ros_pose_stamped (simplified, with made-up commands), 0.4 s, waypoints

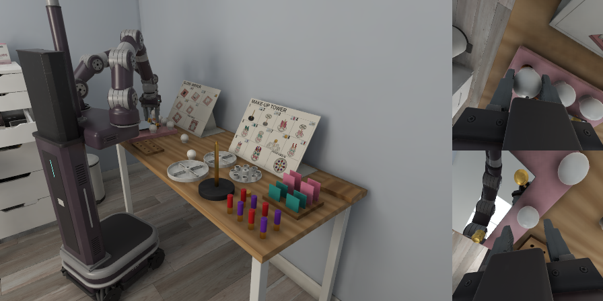R 376 -3 110, 0 0 -100, 51 -86 0, 52. L 562 179 71, -1 0 -100, -2 -100 0, 43. Base. Camera -706 -1239 600, 76 51 -40, 56 -83 1
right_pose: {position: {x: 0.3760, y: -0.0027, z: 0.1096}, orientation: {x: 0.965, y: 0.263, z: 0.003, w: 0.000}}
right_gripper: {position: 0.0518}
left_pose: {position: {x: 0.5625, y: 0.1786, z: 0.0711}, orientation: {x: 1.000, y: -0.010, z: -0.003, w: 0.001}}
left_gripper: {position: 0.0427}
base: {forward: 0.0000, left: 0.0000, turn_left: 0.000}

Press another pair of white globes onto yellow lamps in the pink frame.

right_pose: {position: {x: 0.3758, y: -0.0028, z: 0.1096}, orientation: {x: 0.965, y: 0.263, z: -0.002, w: 0.003}}
left_pose: {position: {x: 0.5620, y: 0.1789, z: 0.0547}, orientation: {x: 1.000, y: -0.008, z: -0.002, w: 0.003}}
left_gripper: {position: 0.0329}
